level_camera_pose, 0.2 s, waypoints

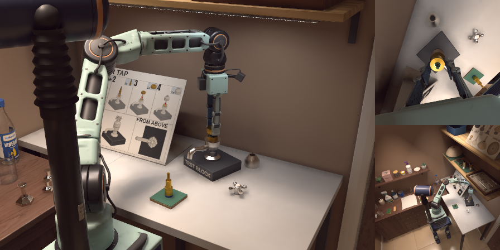R 85 536 1250, 1 100 1, 23 1 -97, 42. Base. Camera 689, 0 39 92, 100 0 0
R521634562501600501523501403042 B500500500

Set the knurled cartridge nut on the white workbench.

R521630562500599510523510403033
